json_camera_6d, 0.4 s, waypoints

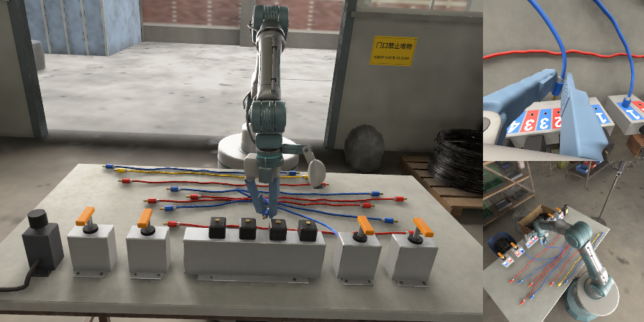R 74 128 927, 5 93 38, 95 8 -30, 13. Base. Camera 1369, 4 -91 -40
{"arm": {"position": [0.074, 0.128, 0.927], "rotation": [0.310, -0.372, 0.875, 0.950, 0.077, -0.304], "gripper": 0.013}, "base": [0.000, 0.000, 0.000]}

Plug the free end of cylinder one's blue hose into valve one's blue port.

{"arm": {"position": [0.161, 0.151, 0.912], "rotation": [0.059, -0.399, 0.915, 0.998, 0.007, -0.061], "gripper": 0.000}, "base": [0.000, 0.000, 0.000]}
